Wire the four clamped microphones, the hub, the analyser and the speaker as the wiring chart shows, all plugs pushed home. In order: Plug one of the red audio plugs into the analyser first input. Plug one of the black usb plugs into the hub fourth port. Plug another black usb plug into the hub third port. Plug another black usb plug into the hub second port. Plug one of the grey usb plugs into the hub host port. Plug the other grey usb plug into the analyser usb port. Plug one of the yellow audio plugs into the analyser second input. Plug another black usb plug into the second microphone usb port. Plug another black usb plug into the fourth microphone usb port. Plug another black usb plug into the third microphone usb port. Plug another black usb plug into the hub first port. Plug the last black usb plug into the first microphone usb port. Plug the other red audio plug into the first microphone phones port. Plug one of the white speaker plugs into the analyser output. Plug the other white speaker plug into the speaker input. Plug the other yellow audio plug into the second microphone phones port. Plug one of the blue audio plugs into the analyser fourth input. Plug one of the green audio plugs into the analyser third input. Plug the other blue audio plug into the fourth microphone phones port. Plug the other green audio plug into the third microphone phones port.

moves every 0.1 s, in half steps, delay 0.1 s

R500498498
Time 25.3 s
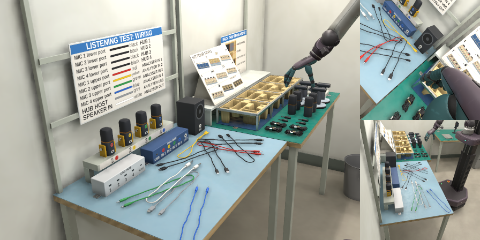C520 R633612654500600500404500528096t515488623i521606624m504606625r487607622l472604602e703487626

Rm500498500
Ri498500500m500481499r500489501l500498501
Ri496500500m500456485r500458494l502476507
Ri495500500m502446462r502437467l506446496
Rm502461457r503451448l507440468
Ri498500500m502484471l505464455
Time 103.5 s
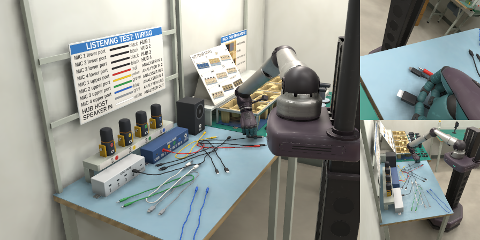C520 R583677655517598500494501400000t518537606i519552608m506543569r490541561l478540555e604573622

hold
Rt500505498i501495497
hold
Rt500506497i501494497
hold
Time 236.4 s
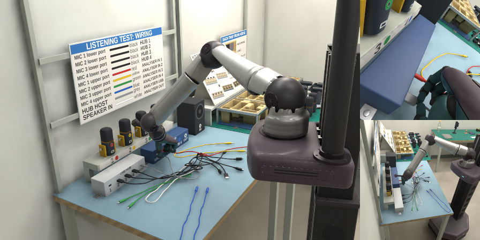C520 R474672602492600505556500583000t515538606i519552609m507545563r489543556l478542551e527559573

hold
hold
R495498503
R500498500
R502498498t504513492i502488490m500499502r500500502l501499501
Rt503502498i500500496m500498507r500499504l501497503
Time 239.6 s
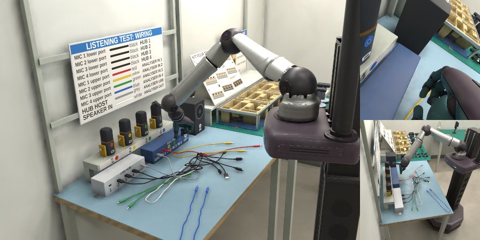C520 R494663635491599505556501583006t518532606i518562608m506544574r490540566l479539559e550552605

B497489500
hold
hold
hold
hold
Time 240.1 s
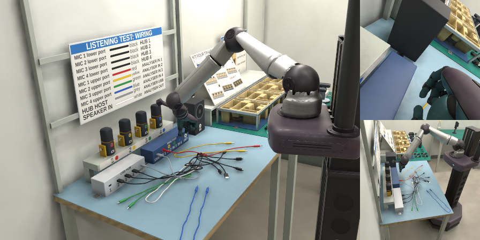C520 R497663640491599505556500583006t518532606i518562608m506544574r490540566l479539559e553552611

hold
hold
hold
R506498499500490500500t500498500i500501500
R510500500500478500500
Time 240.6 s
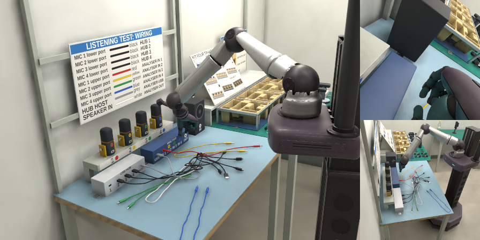C520 R498663641491599505555500584006t518532606i518562608m506544574r490540566l479539559e553551611

R518500502500464500500i500501500
R522502502502452502500
R526502503502442502500
R530504504502434502500
R532502503500430502500
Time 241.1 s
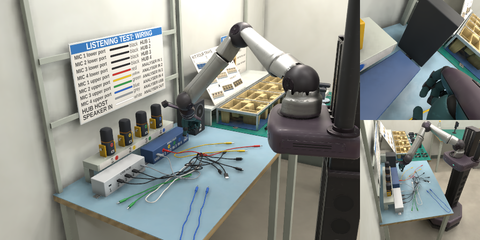C520 R501664642490599503529500596008t518530606i518563608m506544574r490540566l479539559e558547612

R534504503500428502500e564474515
R532502503500428502500e570478517
R534504503500426502500e572484517
R532502503500426502500e574490517
R533504501500426502500e580496519
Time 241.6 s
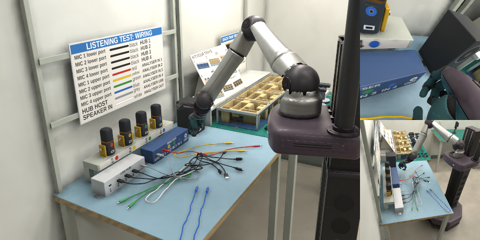C520 R507665643489599498479500598008t518530606i518563608m506544574r490540566l479539559e571542615

R533504501500426502500e584504519
R532504503500426502500e586510520
R532502503500428502500e586516518
R532502505498428502500
R532504503498428502500
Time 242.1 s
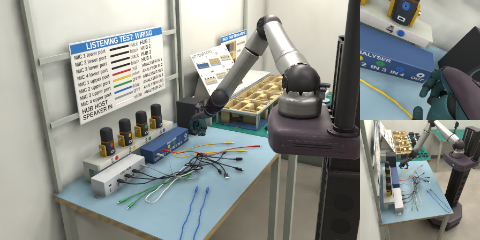C520 R513666643491599492434500575008t518530606i518563608m506544574r490540566l479539559e586542618

R534502505500426502500
R534504505500426502500
R532504505498426502500
R532504505498428502500
R532502503498428502500
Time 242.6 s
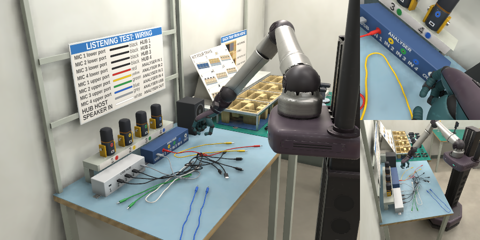C520 R520667644497599487404501527008t518530606i518563608m506544574r490540566l479539559e601549621

R532502503498428502500
R532502503498428502500
R530504502498426500500
R532504503498426500500
R530504502498426500500
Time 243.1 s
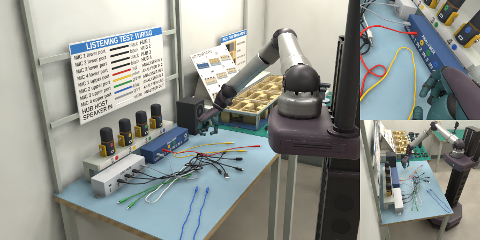C520 R526668645503599486402500482008t518530606i518563608m506544574r490540566l479539559e604556623

R530504502498426500500
R530502502498428500500
R531504500498428498500
R531502500498428498500
R531504500498426498500
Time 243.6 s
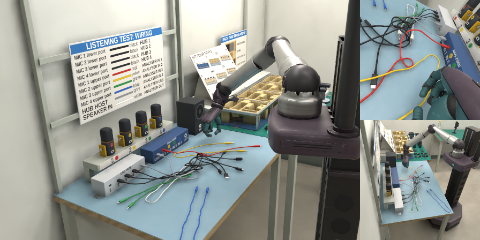C520 R532669646510599488423500436008t518530606i518563608m506544574r490540566l479539559e598564625

R530502502498426498500
R531504500498426498500
R529502500500430498500
R527504499500434498500
R524502501500442498500
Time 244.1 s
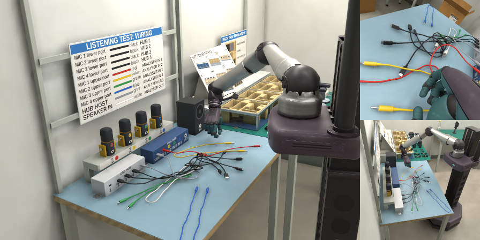C520 R538670646515599494464500407008t518530606i518563608m506544574r490540566l479540559e588569625

R520502500498452498500
R516500499500462498500
R513500499500472498500
R509500498500482500500
hold
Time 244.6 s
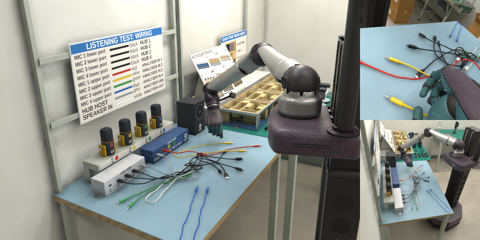C520 R542670647517599499494500400008t518530606i518563608m506544574r490540566l479540559e582570625

R502498498500496500500
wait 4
R501498496
hold
hold
hold
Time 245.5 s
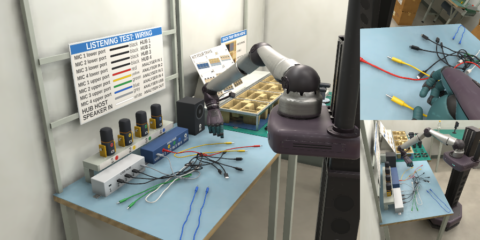C520 R542670647517599499496500400008t518530606i518563608m506544574r490540566l479540559e582570625

R513510497
R525524497
R536538495500502500500
R537544497
R529542498
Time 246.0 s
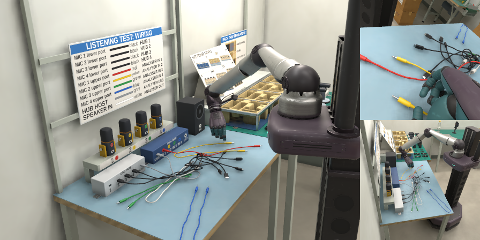C520 R546674647517599499496500400008t518530606i518563608m506544574r490540566l479540559e583571625

R519536498
R509526498
R505516497
hold
hold
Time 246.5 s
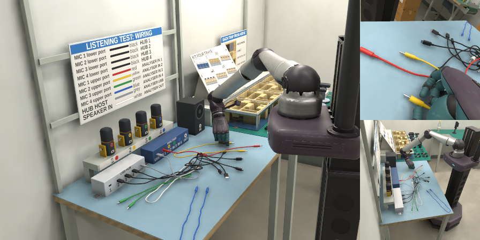C520 R549681646517598499495500400008t518530606i518563608m506544574r490540566l479540559e584575625

hold
Rt500505500i501495500
hold
Ri500495500
Ri500495500
Ri500495500
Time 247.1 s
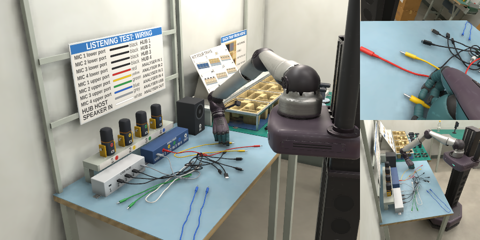C520 R549681646517599499495500400001t518535607i518558608m506544574r490540566l479540559e584575625

Rt500497500i501495500
Rt500504497i501495496m500500499r500500499
Rt501512493i502490492m500500497r500500497l500500498
Rt502518490i503487490
Rt502516491m500500497r500500497l501500497
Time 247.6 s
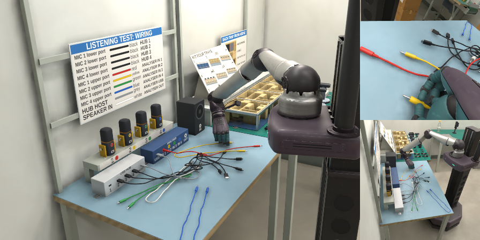C520 R549681646517599499495500400000t518536605i520554607m506544572r490540564l479540557e584575625

Rt502516491i503485490m500500497r500500497
R500494498m500500497l501501498
R500486498m500500497r500500497l500500498
R502476498m500500497l500500498
R502464498m500500497r500501497l500500498
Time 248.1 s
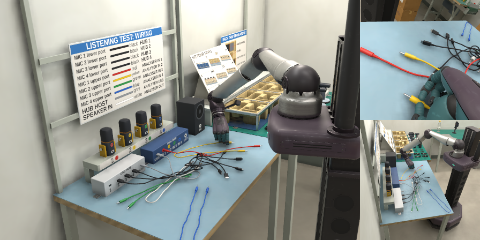C520 R549680646517598499495500400000t518537605i519554607m506544568r490540560l479540554e584575625

R502450498
R500452498m500500497r500501498l500501498
R500466498
hold
Rm500501499r500501499l500501499
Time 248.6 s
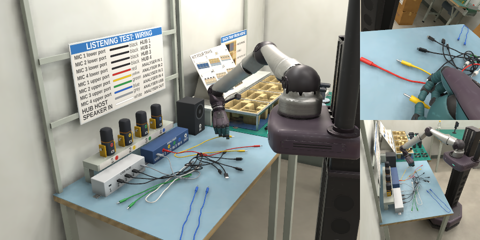C520 R549672647517599499495500400000t518537605i519554608m506544563r490541557l478541551e586569625

hold
hold
Rt502515492r499502499e494496499
Re476488497
Re461476492
Re451472488
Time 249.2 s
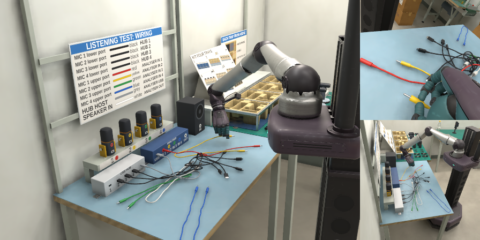C520 R549672646517598499495500400000t518537605i519554608m506545563r490543556l478542551e585568625

Re446474487
Re446476485
Re456482487
hold
hold
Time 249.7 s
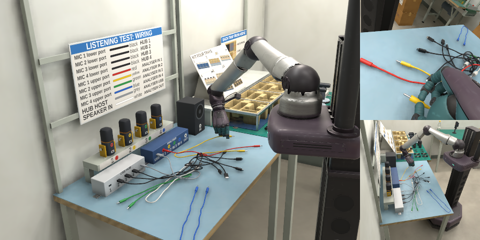C520 R549672646517599499495500400000t518537605i519554608m506545563r490543555l478542551e574562622

hold
hold
R501496496500502500500
R496488489500510500500
R490476480500522500500
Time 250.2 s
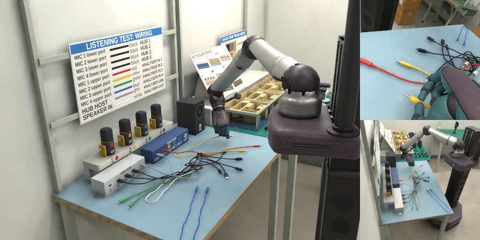C520 R549671646517598499494500400000t518537605i519554608m506545563r490543555l478542551e574561622

R482460468500536500500
R476446458500548500500
R470438449500558500500
R467434444500566500500
R464440448500572500500i504484488
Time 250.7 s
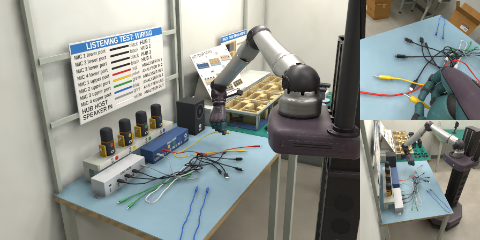C520 R543662638516598494462500407000t518537605i519554608m506545563r490543555l478542551e579549620

R465450454500574500500
R465464460500574498500
R464476466500574498500
R465484470502574498500
R464490474502574498500
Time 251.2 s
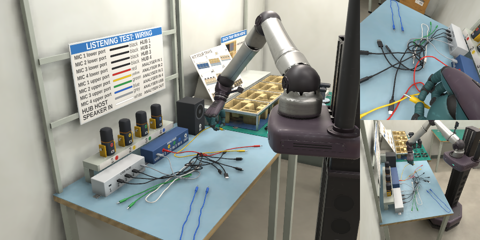C520 R536655630513598487421502438000t518537605i519554608m506545563r490543555l478542551e586536615

R466494479502574498500
R465498481501574496500
R467502483501574496500
R465506483501574496500e507478487
R466508485501574496500e510486492
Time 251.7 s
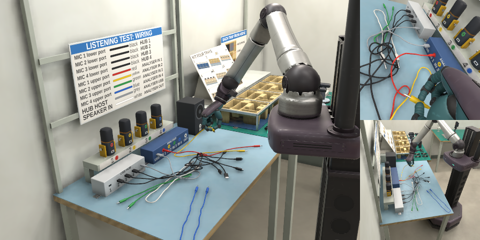C520 R529655626508598483402504480000t518537605i519554608m506545563r490543555l478542551e588531612

R468510487501574496500e513494497
R468512487499574496500e522504504
R468514487498574498500e532518513
R468514485498574498500
R468514485499574496500
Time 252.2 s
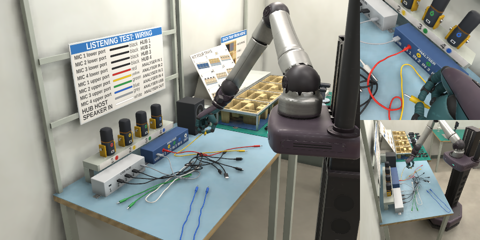C520 R520658624499598480407507537000t518537605i519554608m506545563r490543555l478542551e593532613

R470514486497574495500
R468512487497574495500
R468510489498574498500
R466510489498574498500
R466512489498574498500
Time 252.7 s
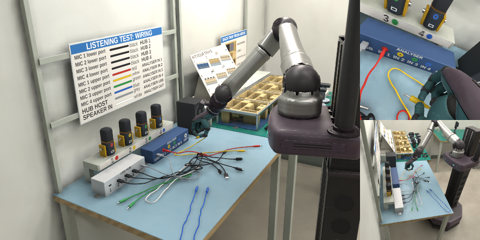C520 R514660622492598479434511574000t518537605i519554608m506545563r490543555l478542551e602545619

R466512487498574500500e453562521
R466514487498574500500e439558516
R466514487498574500500e430552512
R464516486496574499500e423552509
R464516486496574499500e418550503
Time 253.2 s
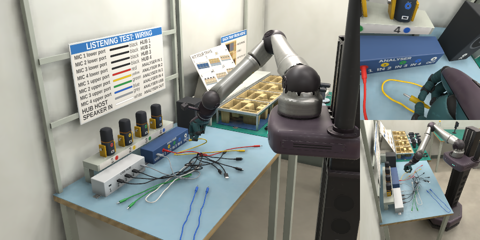C520 R506663620483597483479513597000t518537605i519554608m506545563r490543555l478542551e593557624

R462518488496574499500t501514493e414552499
R459520490496572499500e415554495
R459520492498568502500
R458522495498564502500
R457524499498556502500
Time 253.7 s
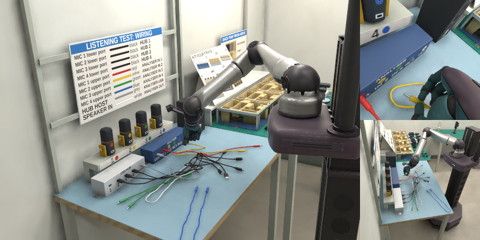C520 R498667618476597491529516594000t518537605i519554608m506545563r490543555l478542551e577568624

R454526505498546500500
R459526510500530500500
R467524514500516500500
R479514512
hold
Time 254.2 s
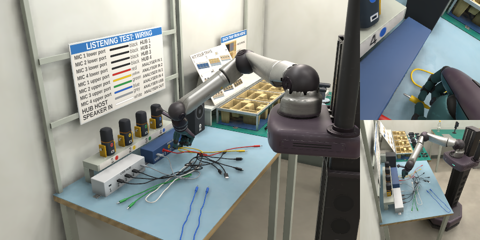C520 R489673620474596496552517584000t518537606i519554608m506545563r490543555l478542551e564576620

R498502502
hold
hold
hold
R500498500497498505500
R500498500492498509500
